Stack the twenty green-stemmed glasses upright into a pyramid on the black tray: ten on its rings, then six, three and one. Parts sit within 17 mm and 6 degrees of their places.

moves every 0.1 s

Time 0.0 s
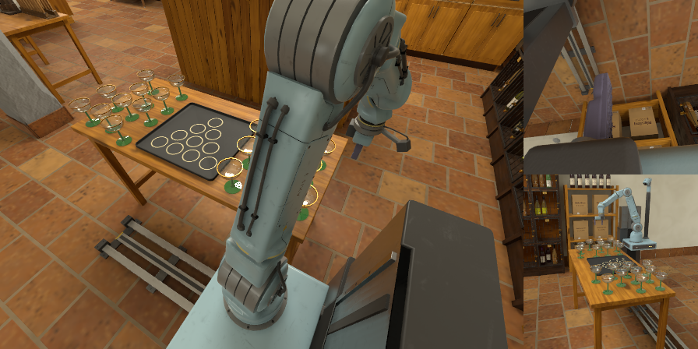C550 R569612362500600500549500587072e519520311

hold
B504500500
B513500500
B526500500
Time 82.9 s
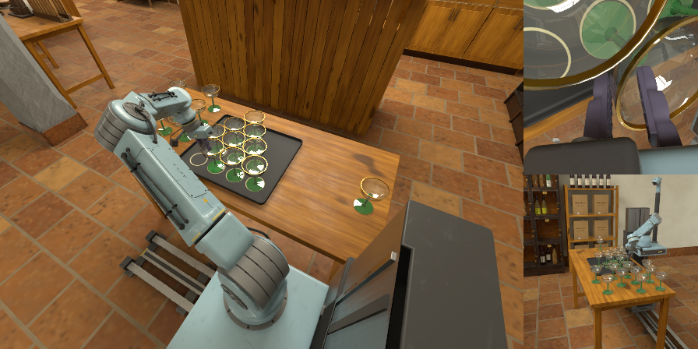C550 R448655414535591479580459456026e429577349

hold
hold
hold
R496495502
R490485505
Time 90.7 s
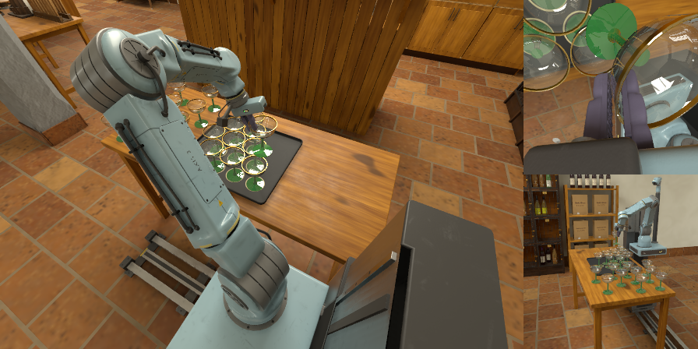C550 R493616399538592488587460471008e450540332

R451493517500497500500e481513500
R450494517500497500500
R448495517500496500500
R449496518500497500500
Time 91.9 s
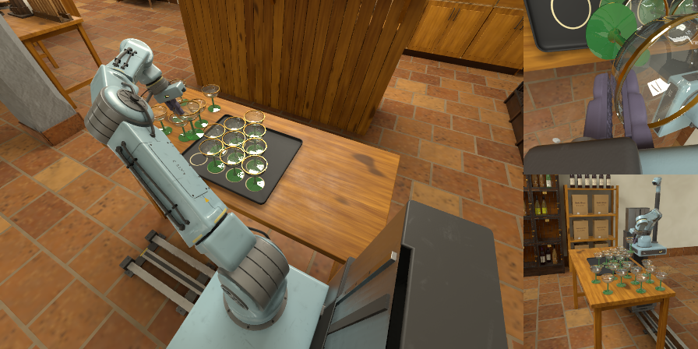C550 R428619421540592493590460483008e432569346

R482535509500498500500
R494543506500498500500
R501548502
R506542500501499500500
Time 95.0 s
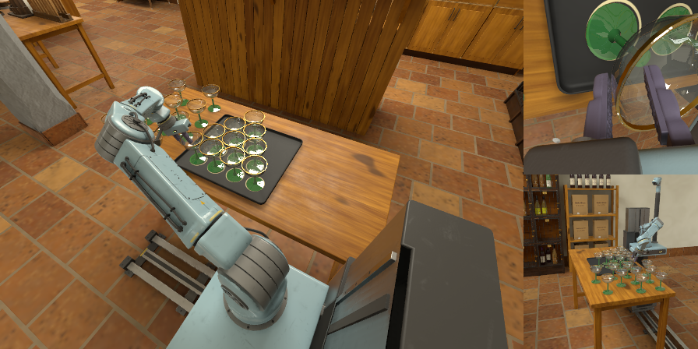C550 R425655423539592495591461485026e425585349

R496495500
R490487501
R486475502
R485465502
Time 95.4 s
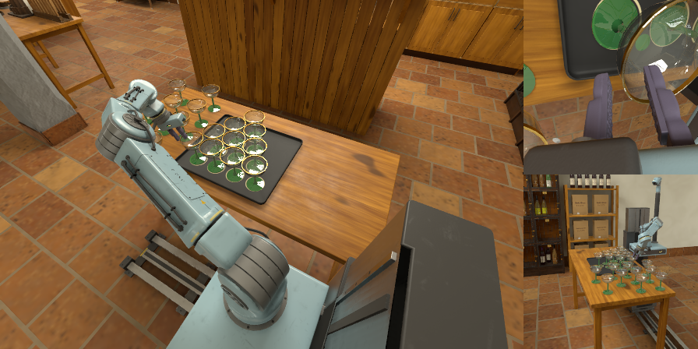C550 R420647424539592495591461485026e426584350

R489462497
R497468490e499483489
R505478480499500500500e495477478
R510490470e492471469
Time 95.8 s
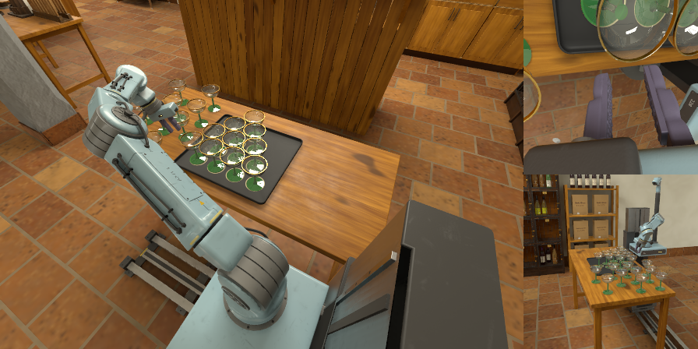C550 R420635418539592495591461485026e426577345

R512501470499500501500e492476471
R508512480e493490482
R504514491
R500507497
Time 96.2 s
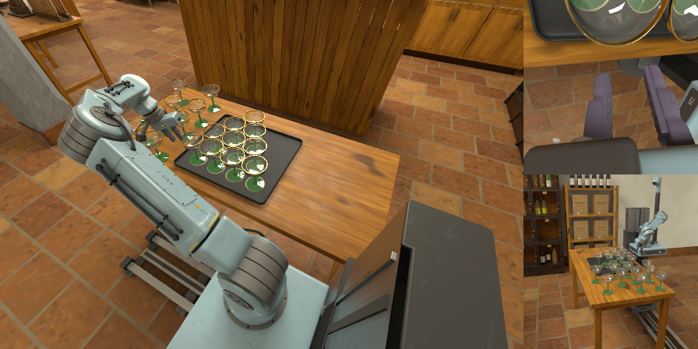C550 R423639410538592494591461485026e423571336

hold
R500500500
hold
B501500500
B507500500
B517500500
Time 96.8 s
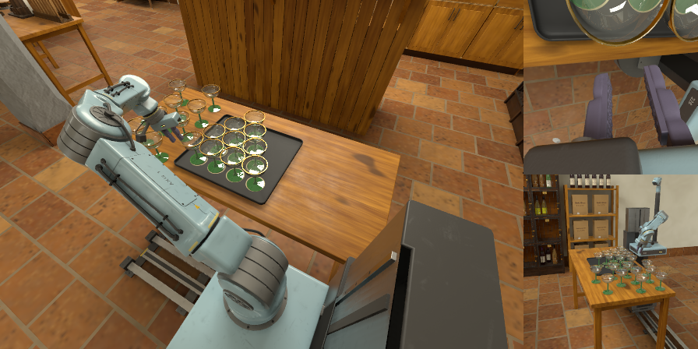C550 R423639410538592494591461485026e422571336

B527500500
B535501500
B542501500
B548499500
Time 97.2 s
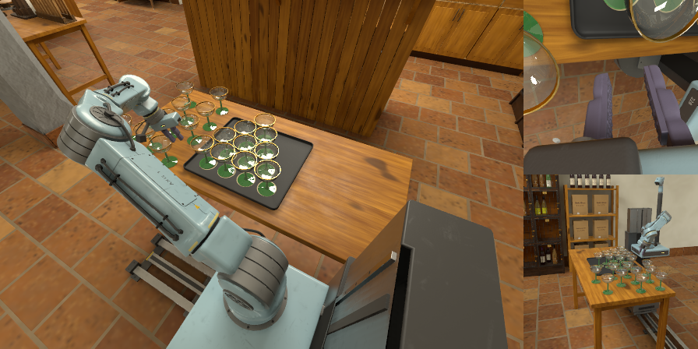C550 R423639410538592494591461485026e422571336

B554499500
B559501500
B563501500
B565500500
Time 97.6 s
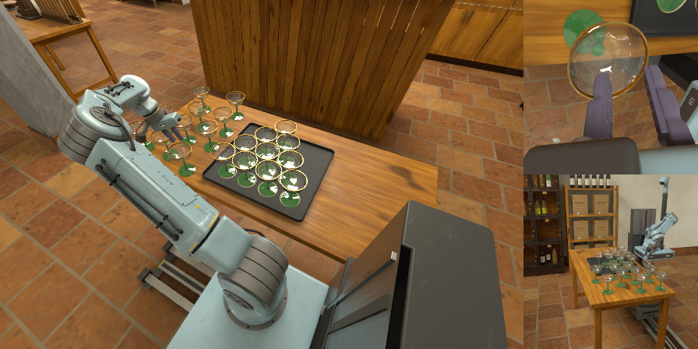C550 R423639410538592494591461485026e420571338

B566500500
B567500501
B565500501
B563500500
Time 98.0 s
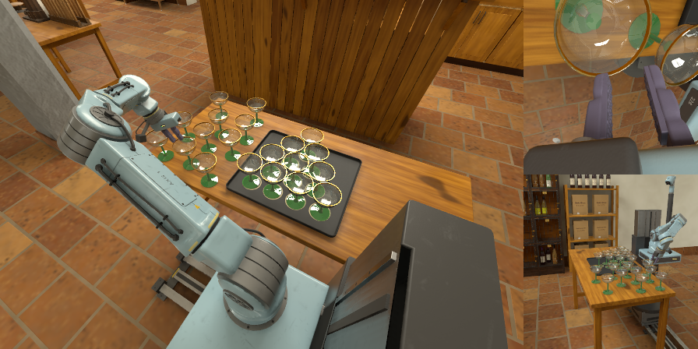C550 R423639410538592494591461485026e422571336

B559500500
B555500500
B550500500
B544500500
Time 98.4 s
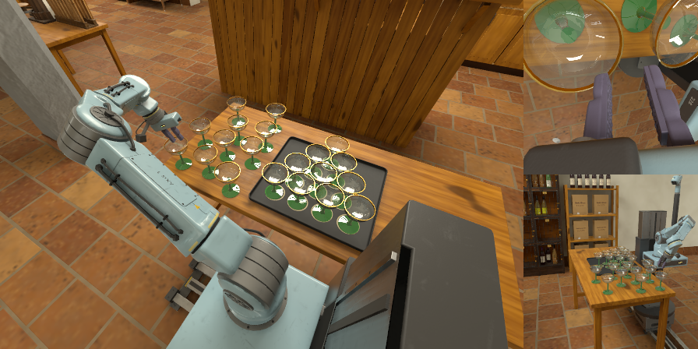C550 R423639410538592494591461485026e422571336

B536500500
B528500500
B520500500
B510500500
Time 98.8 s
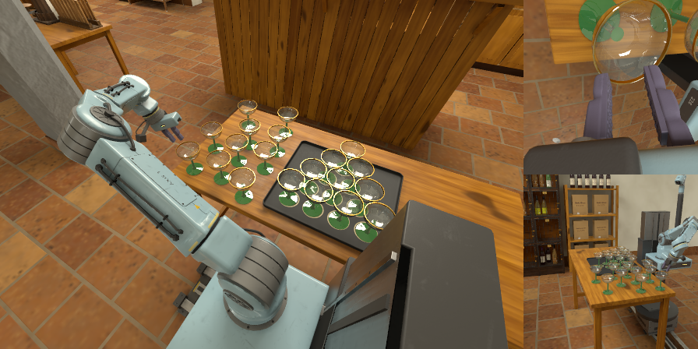C550 R423639410539592494591461485026e423571336

hold
hold
hold
hold
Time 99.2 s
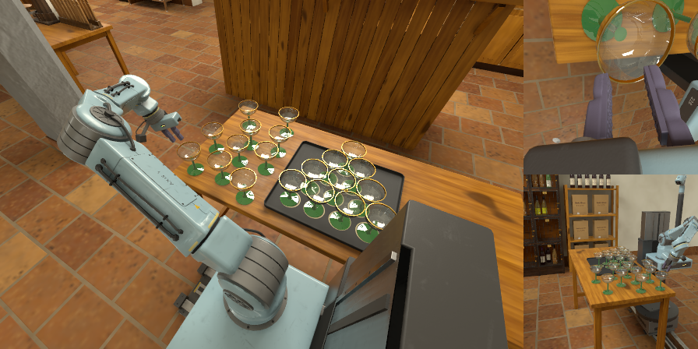C550 R423639410538592494591461485026e422571336

hold
R495507501
R492515501
R496522501
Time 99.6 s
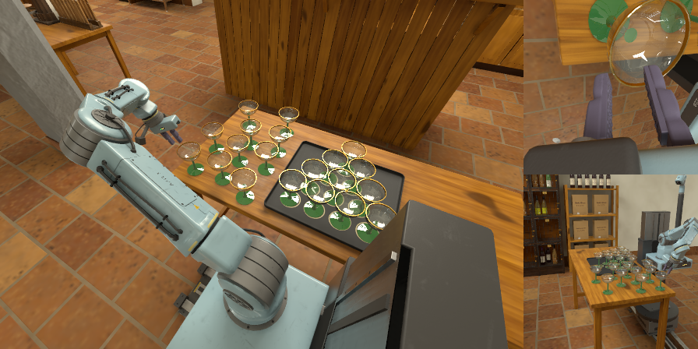C550 R421643410538592494591461486026e422573337

R503526500
R507527499
R509525498
R510519498
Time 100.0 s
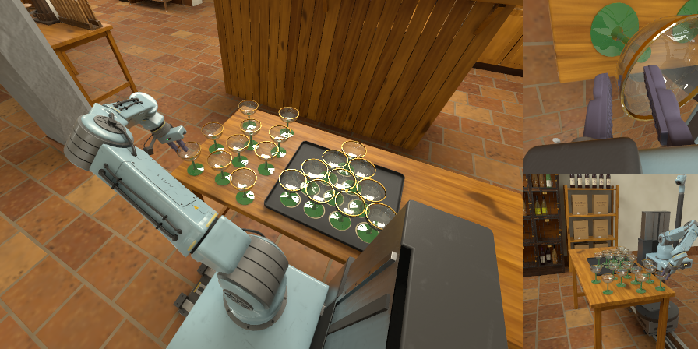C550 R424655410538592494591461485026e420577338

R509513498
R505506499
hold
hold
hold
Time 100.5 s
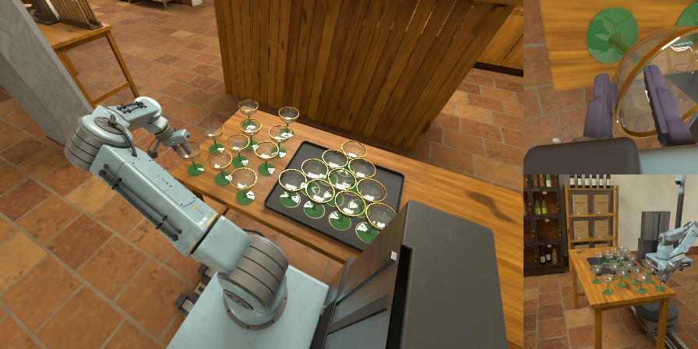C550 R426657410538592494591461485026e420578338

R500499499499500499500
R499497499
R499498499
hold
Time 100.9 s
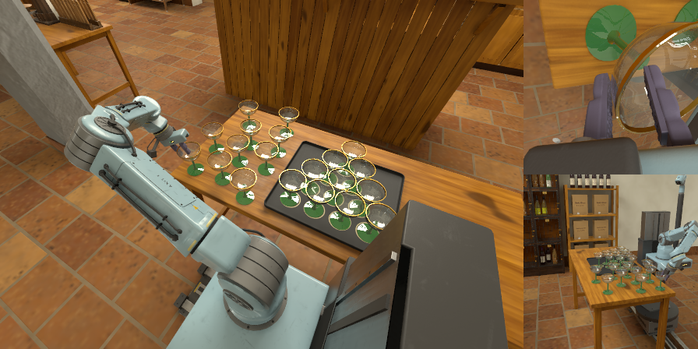C550 R425656409539592494591460486026e420578338

hold
hold
R500500500500500500473
hold
hold
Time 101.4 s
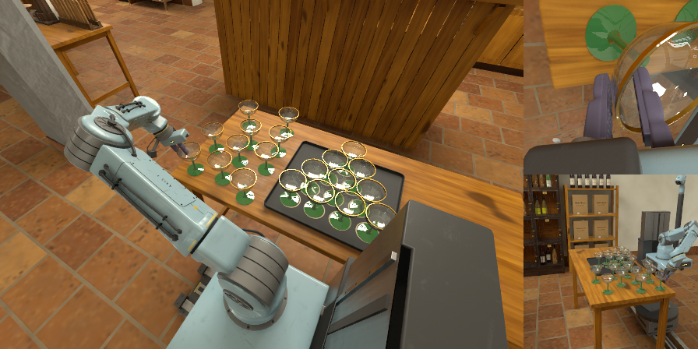C550 R425656409539592494591460486012e420578338

hold
hold
hold
R500494500
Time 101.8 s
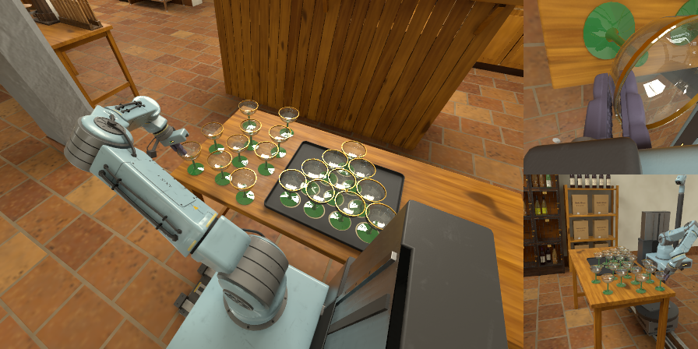C550 R426656409540592493590460486007e419578338

R500481500
R502465499
R504453498
R508448497e511473490
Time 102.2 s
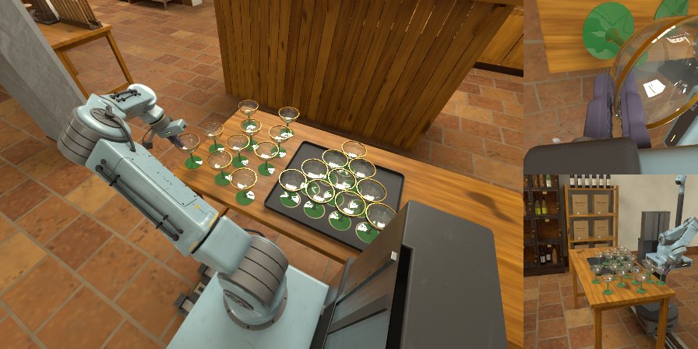C550 R426643409539592494591461486007e423570335

R514448495e512471488
R520454491e514469487
R528463488e515469485
R536473486e516471484
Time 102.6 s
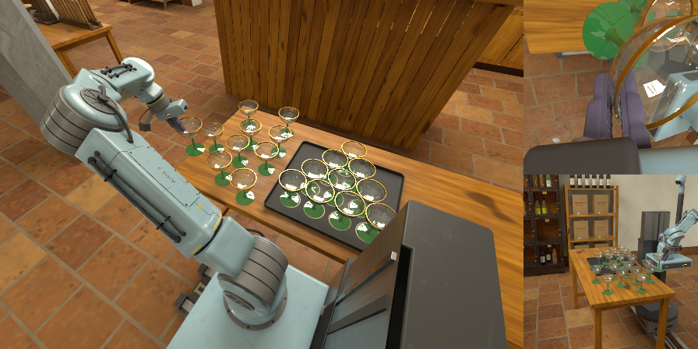C550 R435623405539592494591461486007e428557330

R543481483e517471482
R546488480e517473483
R549493480e518475484
R551496479e519477486
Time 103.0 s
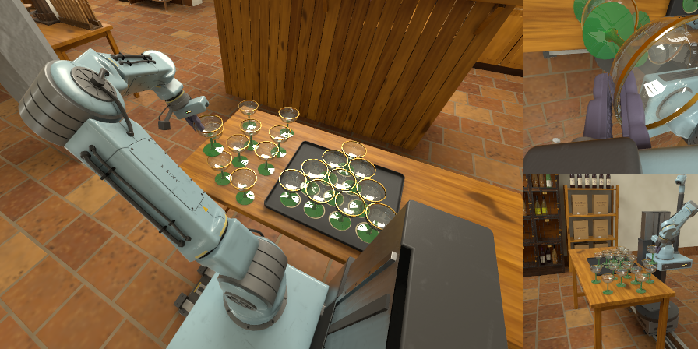C550 R452617398539592494591461486007e436544322

R551498479
R550499479
R550500480
R551500479
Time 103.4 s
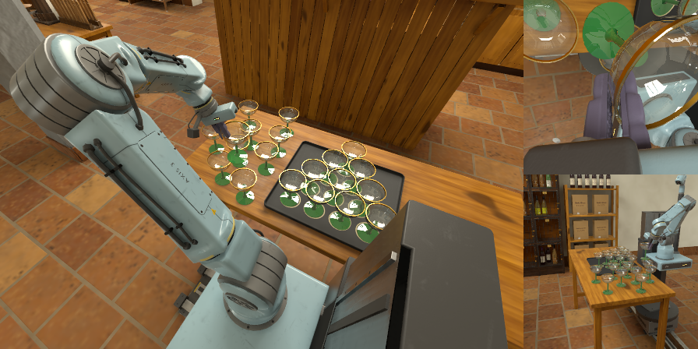C550 R477616388539592494591461486007e446535317

R551500479
R549500480e520487495
R550500480e520489496
R550500480
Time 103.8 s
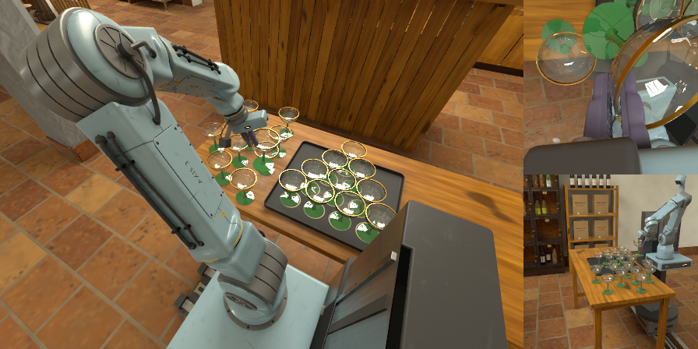C550 R496616380539592494591461486007e456529315

R551500479
R550500479
R549499480
R550499481
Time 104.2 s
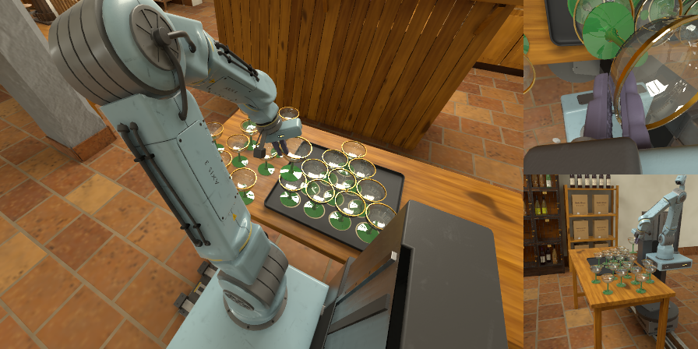C550 R519616371539592494591460486007e468524314

R550499480
R550499480
R550498480
R550498481
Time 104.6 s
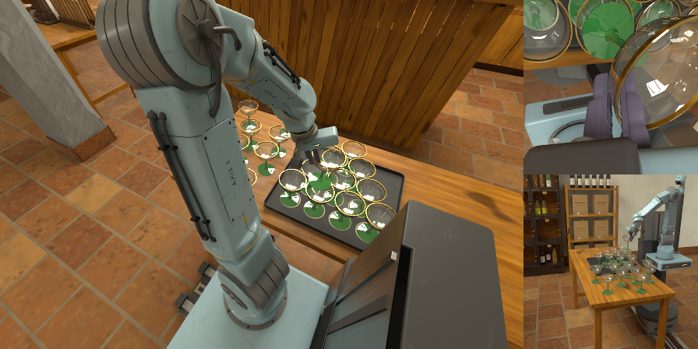C550 R541616362539592494591460486007e480521314

R550499480
R551499480e521501512
R550500481e516504519
R544502484e518504518
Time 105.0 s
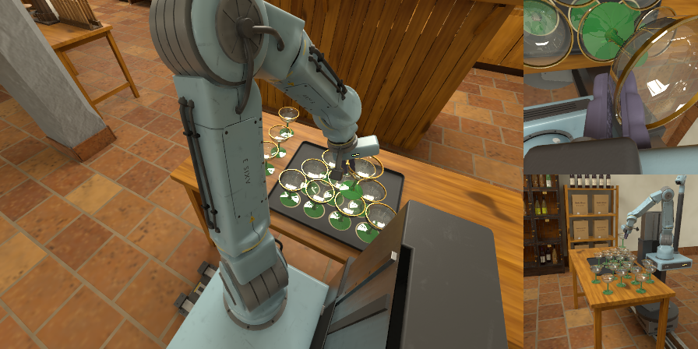C550 R566616351539592493591461486007e491521319

R535504487
R522504491501500499500
R509501497
hold
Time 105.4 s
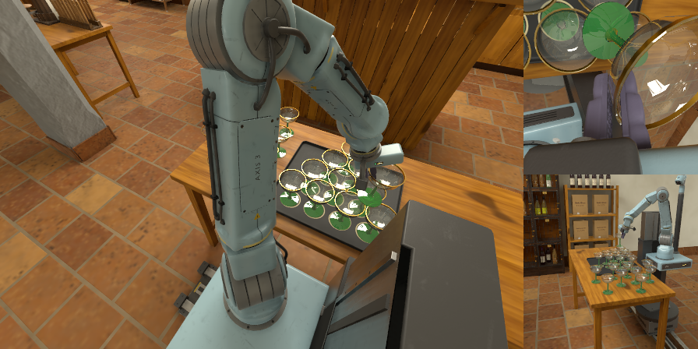C550 R576617347539592494591460485007e497521322

hold
R500500500
R501503500499500499500
R502508501
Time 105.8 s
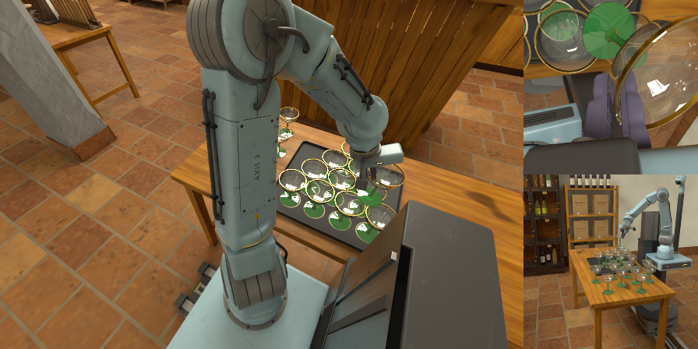C550 R577618347540591493590460486007e497522323

R503512502
R502514501500500499500
R501512500
R500509500
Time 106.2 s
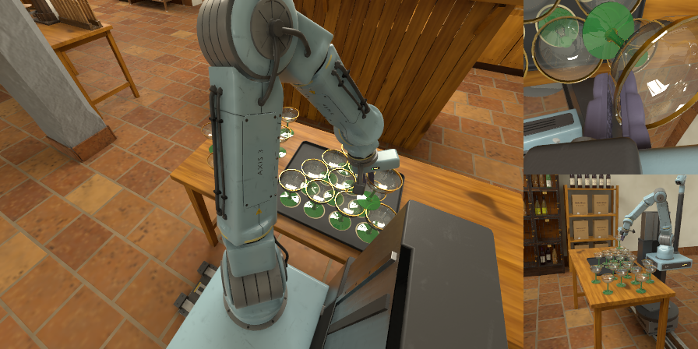C550 R577624348541591493590459486007e499524328

R500506500
hold
hold
R500500500500500500520
